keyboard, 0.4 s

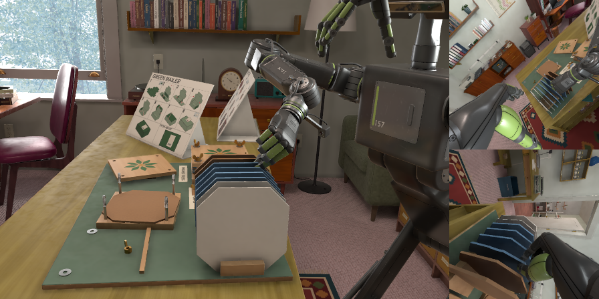R 84 319 882, -71 70 -8, 11 0 -99, 0, tips 15 39 124, 17 53 125, 7 44 72, -10 40 64, -21 39 58. L 233 49 741, 0 100 0, 99 0 -14, 96, tips 15 12 123, 21 -106 124, 4 -106 125, -13 -107 122, -28 -104 102. Base. Camera 508, 1 31 95, 100 -2 0

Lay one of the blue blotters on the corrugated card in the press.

R> a10 r42 s1 j3 thumb 1 5 -2 index 1 -4 -2 middle 0 0 -3 ring 0 0 -3 little 1 1 -3
